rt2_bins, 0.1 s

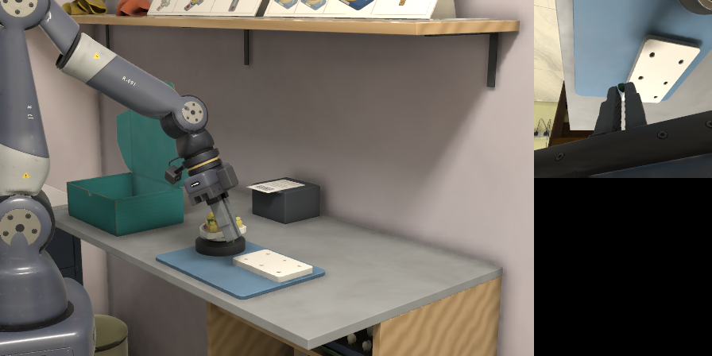R 421 -52 83, 31 -26 -91, 62 78 -1, 8. Camera 72 -1333 480, 30 93 -22, 95 -31 0

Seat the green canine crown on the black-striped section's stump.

0 132 146 130 128 128 125 243
